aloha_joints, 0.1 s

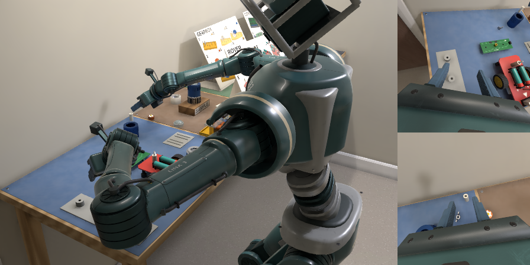R joints 80 32 -98 64 -137 38 61, 735 -236 77, 78 -1 -63, -1 -100 1, 41. L joints 71 79 -82 131 -125 49 39, 452 248 130, 62 -27 -74, -41 -91 -1, 66. Torso joints 365. Base. Camera -257 911 745, 47 -75 -47, -85 -52 0
[1.247, 1.375, -1.434, 2.289, -2.182, 0.851, 0.673, 0.60, 1.399, 0.552, -1.712, 1.113, -2.388, 0.655, 1.058, 0.37, 0.365, 0.000, 0.000, 0.000]

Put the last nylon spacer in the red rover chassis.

[1.247, 1.376, -1.434, 2.289, -2.182, 0.851, 0.673, 0.60, 1.369, 0.520, -1.710, 1.044, -2.396, 0.614, 1.051, 0.37, 0.365, 0.000, 0.000, 0.000]
